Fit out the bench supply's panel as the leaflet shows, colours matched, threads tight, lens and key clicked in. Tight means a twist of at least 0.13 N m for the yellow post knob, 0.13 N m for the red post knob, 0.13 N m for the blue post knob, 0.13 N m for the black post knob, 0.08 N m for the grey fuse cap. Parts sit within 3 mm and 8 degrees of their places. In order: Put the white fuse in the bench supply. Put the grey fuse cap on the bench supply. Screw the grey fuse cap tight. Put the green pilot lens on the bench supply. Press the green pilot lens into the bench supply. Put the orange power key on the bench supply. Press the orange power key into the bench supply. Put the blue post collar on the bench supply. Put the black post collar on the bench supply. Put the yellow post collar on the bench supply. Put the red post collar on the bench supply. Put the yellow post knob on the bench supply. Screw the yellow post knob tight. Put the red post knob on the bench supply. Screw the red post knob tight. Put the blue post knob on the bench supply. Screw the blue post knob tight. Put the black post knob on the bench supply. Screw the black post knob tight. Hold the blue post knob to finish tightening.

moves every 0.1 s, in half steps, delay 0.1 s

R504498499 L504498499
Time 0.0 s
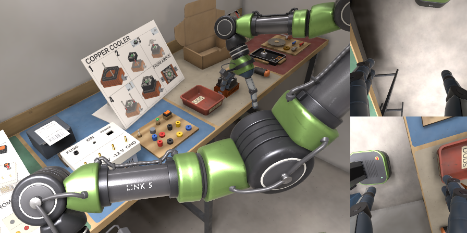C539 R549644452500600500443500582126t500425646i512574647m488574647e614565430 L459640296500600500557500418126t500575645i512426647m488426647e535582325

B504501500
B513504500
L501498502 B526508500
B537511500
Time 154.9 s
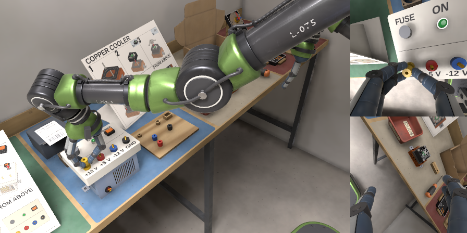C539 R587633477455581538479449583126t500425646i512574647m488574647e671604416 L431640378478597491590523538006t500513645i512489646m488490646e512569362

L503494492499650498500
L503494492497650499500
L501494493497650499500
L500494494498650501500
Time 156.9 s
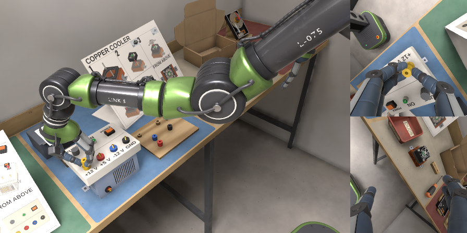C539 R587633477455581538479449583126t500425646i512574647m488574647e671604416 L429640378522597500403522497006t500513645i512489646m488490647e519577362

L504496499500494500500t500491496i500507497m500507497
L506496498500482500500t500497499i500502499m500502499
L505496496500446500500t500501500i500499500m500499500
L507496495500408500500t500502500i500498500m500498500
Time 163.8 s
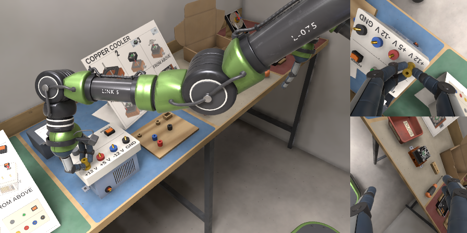C539 R587633476455581538479449583126t500425646i512574647m488574647e671604416 L430640378511597521457523413006t500514645i512490647m488491646e516574363

L499494503501650502500
L500494504501650502500
L500494504501642502500
L501494502501606504500
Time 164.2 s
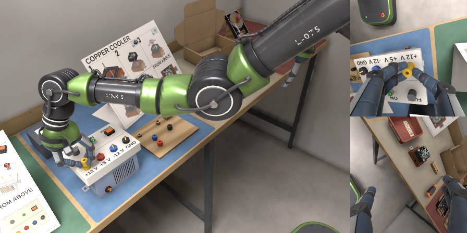C539 R587633477455581538479449583126t500425646i512574647m488574647e671604416 L430640378523597506407524471006t500514645i512490647m488491646e519576362

Lt500489496i500510496m500509496
L502494499
hold
hold
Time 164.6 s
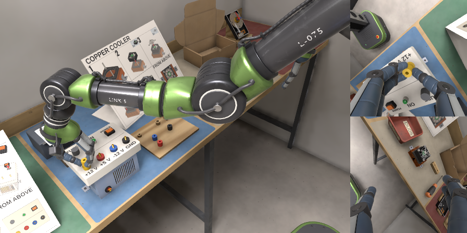C539 R587633477455581538479449583126t500425646i512574647m488574647e671604416 L430640378522598500403522497006t500514645i512490647m488491646e519577362

hold
L504498499500500500500
hold
hold
hold
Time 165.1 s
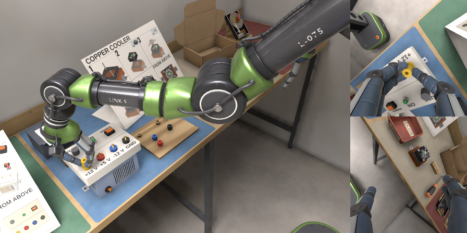C539 R587633477455581538479449583126t500425646i512574647m488574647e671604416 L430640378522598500402522497006t500513645i512490647m488491646e520577362

L504496499502492499500t500491496i500509496
L503496497502480499500t500496499i500504499m500504499
L502496495502444499500t500501500i500499500m500499500
L504496494502408499500t500502500i500498500m500498500
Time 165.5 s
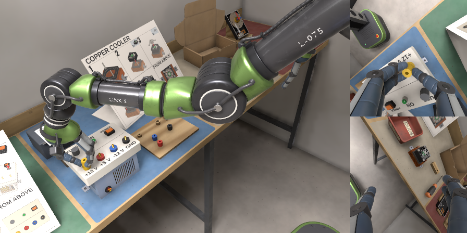C539 R587633477455581538479449583126t500425646i512574647m488574647e671604416 L429640378522598501403522492007t500514645i512489647m488490646e520577362

L506496493502376499500t500503500i500497500m500498500
L506498493500362500500t500504500i500496500m500498499
L509498494500358500500t500505500i500493500m500495499
L509498494498356501500t500503500i500495500m500495499
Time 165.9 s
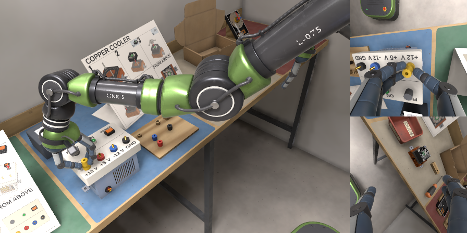C539 R587633476455581538479449583126t500425646i512574647m488574647e671604416 L430640377516597517432523430016t500518645i512485647m488485647e518575363

L509496496498356501500m500495500
L507496497498356501500m500498500
L508496499500356500500
L508498499500356500500
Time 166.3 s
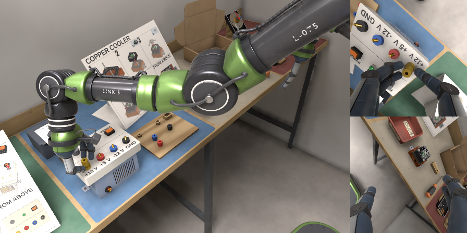C539 R587633476455581538479449583126t500425646i512574647m488574647e671604416 L430640377502597523491523403021t500520645i512482647m488481646e516573364

L508496499499356498500
L509496501499358498500
L510496503499358498500
L510496503499358498500
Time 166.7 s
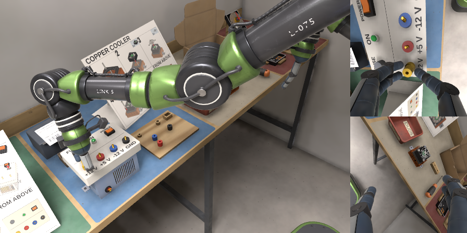C539 R587633476455581538479449583126t500425646i512574647m488574647e671604416 L431640378485597518562523425021t500520645i512482647m488481646e513570364

L508498503499356498500
L506496504500356500500
L506496504500356500500
L506498504502356499500
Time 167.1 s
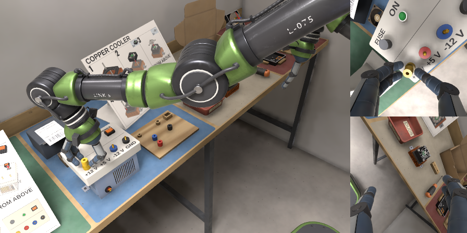C539 R587633476455581538479449583126t500425646i512574647m488574647e671604416 L431640378477597500597523498021t500520645i512482647m488481646e511568363

L503496503502356499500
L501496504502356499500
L501496504502356499500
L501498504502356499500
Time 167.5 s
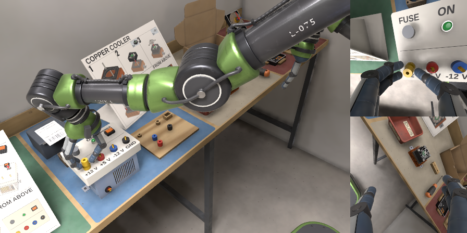C539 R587633476455581538479449583126t500425646i512574647m488574647e671604416 L431640378482597485577524560021t500520645i512482647m488481646e512569362

L501498502502356499500
L499498503503356501500
L498496501503356501500
L498498501501356502500
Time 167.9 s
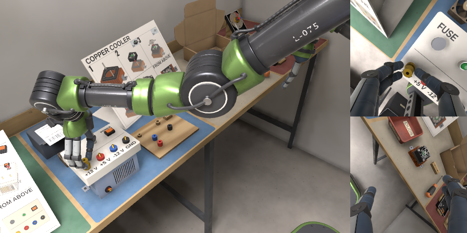C539 R587633476455581538479449583126t500425646i512574647m488574647e671604416 L430640379497597477513523596021t500520645i512482647m488481646e514572361

L497496499501358502500
L497498499501358502500
L499496498501358502500
L499496496501364502500
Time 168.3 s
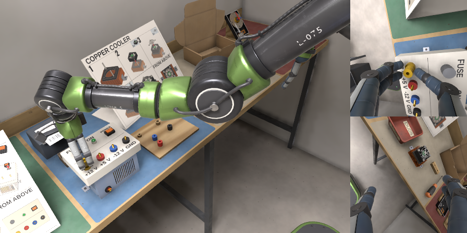C539 R587633476455581538479449583126t500425646i512574647m488574647e671604416 L430640378516597483434523572021t500520645i512482647m488481646e518576360

L499498498501400502500
L500498500501442502500
hold
hold
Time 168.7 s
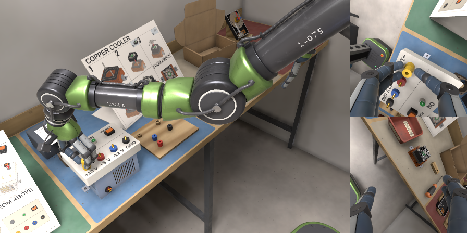C539 R587633476455581538479449583126t500425646i512574647m488574647e671604416 L429640378521597492410523537021t500520645i512482647m488481646e519577361

hold
hold
Lt500497501i500505500m500503501
L504498499500504500500t500496501m500504501
L504498499500506500500t500496500i500506500m500505500
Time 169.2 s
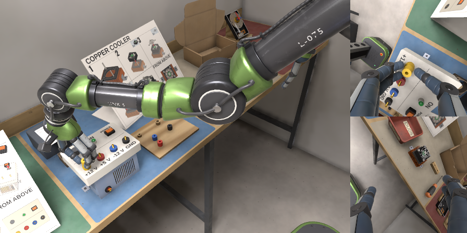C539 R587633476455581538479449583126t500425646i512574647m488574647e671604416 L429640378521597492410523537019t500519646i512484647m488482647e519577361

L504498500500512500500t500494500i500506500m500506500
L504496500501524502500t500494500i500506500m500506500
L505496502501540502500t500499500i500506500m500506500
L507498501500574500500t500498499i500502499m500502499
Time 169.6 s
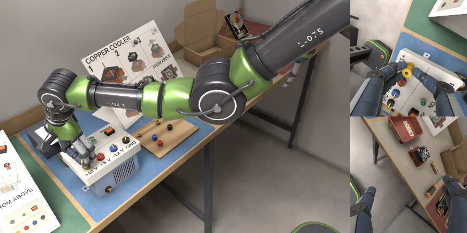C539 R587633476455581538479449583126t500425646i512574647m488574647e671604416 L430640378520597489414522547009t500515647i512489648m488488648e519577361

L508498503500608500500t500493496i500505497m500504497
L508498503500634500500t500487495i500508496m500506497
L508498503500646500500t500484493i500510495m500508496
L510496503502650499500m500507497
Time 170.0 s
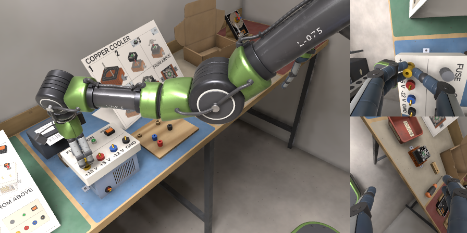C539 R587633477455581538479449583126t500425646i512574647m488574647e671604416 L430640379512597480449523583007t500514645i512490647m488490646e518576360

L511496500502650499500t500486494
L512494497502650499500t500487495m500508497
L512494497502650499500
L511494496501650497500
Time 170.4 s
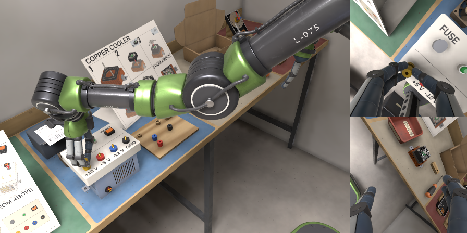C539 R587633477455581538479449583126t500425646i512574647m488574647e671604416 L430640379493597478525523594006t500513645i512490646m488490646e515573360

L510494494499650498500
L509494494499650498500
L508494493499650498500
L507494491499650498500
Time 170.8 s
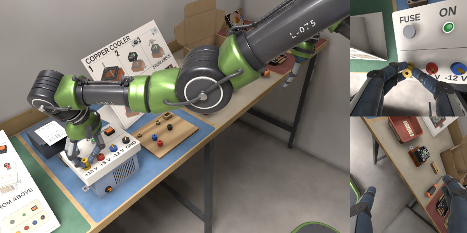C539 R587633477455581538479449583126t500425646i512574647m488574647e671604416 L431640378479597489585523547006t500513645i512490646m488490646e513570361

L505494491499650498500
L503494492497650499500
L503494490497650499500
L501494491498650501500
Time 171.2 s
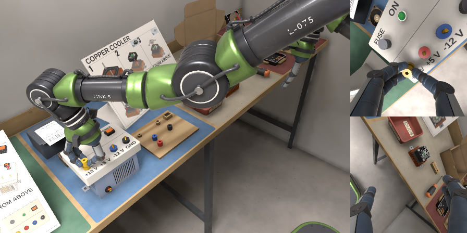C539 R587633476455581538479449583126t500425646i512574647m488574647e671604416 L431640378479597510589523461006t500513645i512490646m488490646e511568363

L499494492498650501500
L498494494498650501500
L498494494498650501500
L497494497498650501500
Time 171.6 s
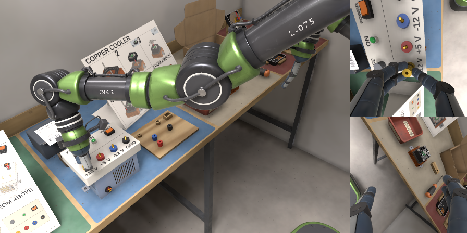C539 R587633477455581538479449583126t500425646i512574647m488574647e671604416 L431640377490597521543523413006t500513645i512490646m488490646e513570364

L497494497498650501500
L496494500498652501500
L498494501499652503500
L499494503499650503500
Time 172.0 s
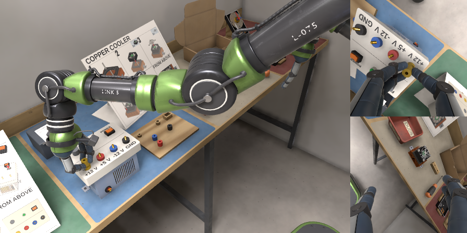C539 R587633476455581538479449583126t500425646i512574647m488574647e671604416 L430640377509597522466523409006t500513645i512490647m488489646e515573364

L499494503499650503500
L500494504499650503500
L500494504501642502500
L501494504501604502500
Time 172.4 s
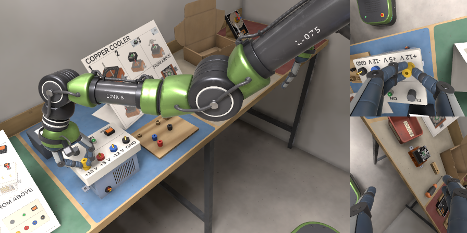C539 R587633476455581538479449583126t500425646i512574647m488574647e671604416 L429640378522597506407523471006t500513645i512490646m488490646e519576362

L503494501501560502500
L502494499501526502500
hold
hold
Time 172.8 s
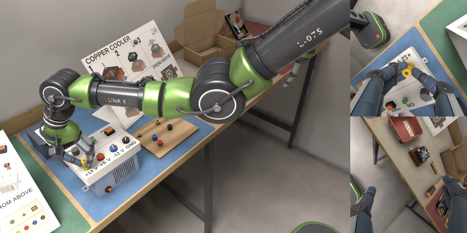C539 R587633476455581538479449583126t500425646i512574647m488574647e671604416 L429640378523597501403523497006t500513645i512490647m488489646e519577362

hold
L504494499500494500500t500491496i500508497m500506498
L504496499500482500500t500497499i500503499m500502499
L505496496500446500500t500501500i500499500m500499500
L507496495500408500500t500502500i500498500m500498500
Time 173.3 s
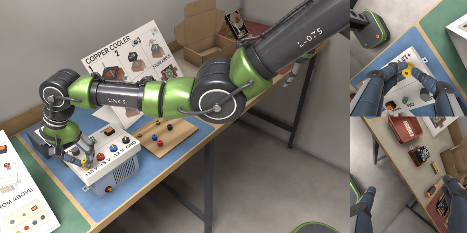C539 R587633476455581538479449583126t500425646i512574647m488574647e671604416 L429640378523597501403523494007t500513645i512490647m488489647e519577362

L506496493500378500500t500503500i500497500m500497500
L506498493500362500500t500504500i500495500m500496500
L509498494498358501500t500505500i500492500m500495500
L509498494498356501500t500503500i500494500
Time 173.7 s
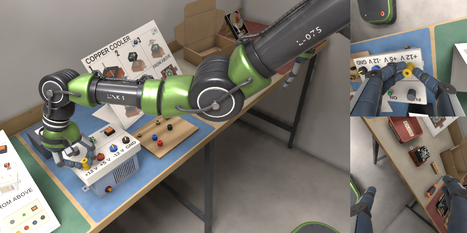C539 R587633476455581538479449583126t500425646i512574647m488574647e671604416 L430640377519597514420523444014t500517646i512487647m488485647e518576362

L507498497498356501500i500497500
L507498497498356501500
L507498497498356501500
L510496498499356498500
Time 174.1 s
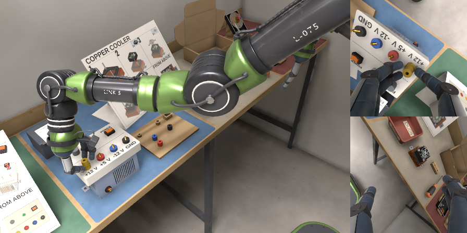C539 R587633476455581538479449583126t500425646i512574647m488574647e671604416 L430640377502597523491523403022t500520646i512481647m488482647e515572364

L508496499499356498500
L509496501499358498500
L509496501499358498500
L510496503499358498500
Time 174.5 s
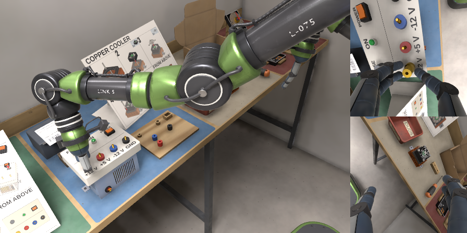C539 R587633476455581538479449583126t500425646i512574647m488574647e671604416 L431640378485597518562523425022t500520646i512481647m488481647e512569364

L508496503500356500500
L506496504500356500500
L506498504500356500500
L506498504502356499500
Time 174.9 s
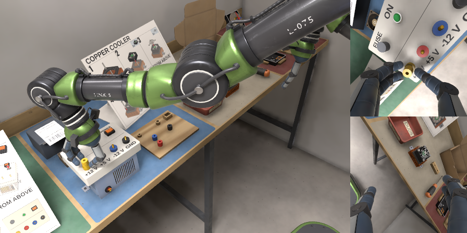C539 R587633476455581538479449583126t500425646i512574647m488574647e671604416 L431640378477597502597523489022t500520646i512481647m488481647e511568363

L503496503502356499500
L501496504502356499500
L500496504502356499500
L501498504502356499500
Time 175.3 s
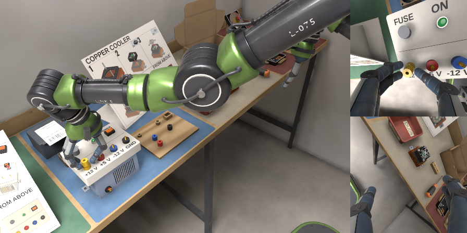C539 R587633476455581538479449583126t500425646i512574647m488574647e671604416 L431640378480597487582524552022t500520646i512481647m488481647e512569362

L501498502502356499500
L499498503503356501500
L498496501503356501500
L498498501501358502500
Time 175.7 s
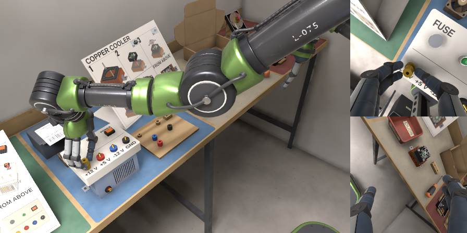C539 R587633476455581538479449583126t500425646i512574647m488574647e671604416 L430640379495597477522523595022t500520646i512481647m488481647e514572361

L497496499501358502500
L497498499501358502500
L499496498501356502500
L499496496501364502500
